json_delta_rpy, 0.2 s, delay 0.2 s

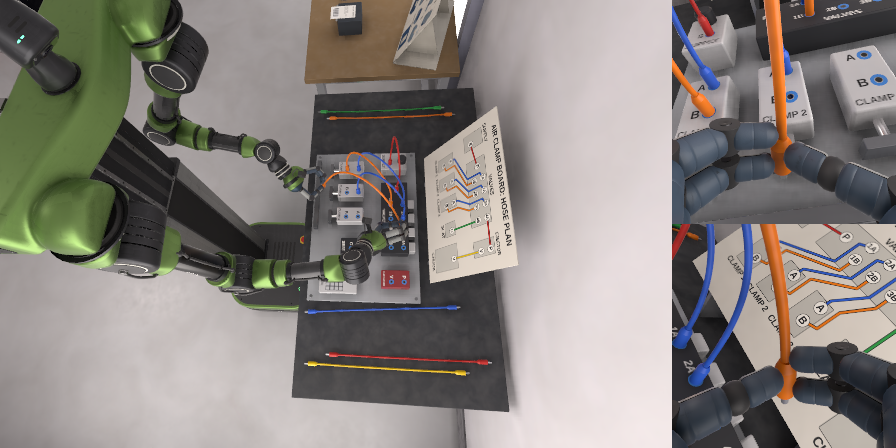R 627 -27 1000, 78 58 -22, 55 -48 69, 4, tips 0 -9 128, 12 12 131, -12 12 132. L 360 143 916, 84 2 -54, -14 -96 -25, 4, tips 0 9 128, 12 -12 131, -12 -13 132. Base. Camera 552 -388 2014, -12 33 -94, 99 5 -11

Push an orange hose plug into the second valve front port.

{"right": {"position": {"x": -8.2, "y": 18.5, "z": -14.4}, "rotation": {"roll": 8.1, "pitch": 6.9, "yaw": -2.1}, "grip": 0.00}, "left": {"position": {"x": 22.2, "y": -2.9, "z": 6.8}, "rotation": {"roll": -2.7, "pitch": -4.8, "yaw": 1.0}, "grip": 0.00}}
